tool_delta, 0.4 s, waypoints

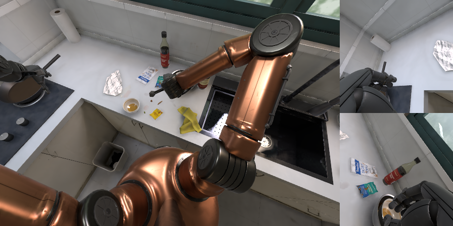R -14 558 450, 0 98 17, -11 -17 98, 14, tips 13 30 102, 18 53 104, 3 59 104, -10 61 102. L -521 452 384, 0 100 0, 37 0 -93, 81, tips 13 10 103, 18 -89 104, 3 -89 105, -11 -90 102. Camera 797, 0 88 47, 100 0 0

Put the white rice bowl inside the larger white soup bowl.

R664490491488496519515t500489503i500507502m500502502r500500500 L500500501500500500500
